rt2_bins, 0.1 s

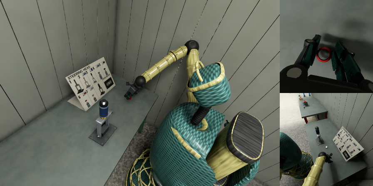R 620 -155 46, 37 6 -93, 13 -99 -1, 39. Camera 65 564 887, 40 -65 -65, -74 -64 18

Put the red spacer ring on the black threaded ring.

0 125 136 144 128 128 134 255
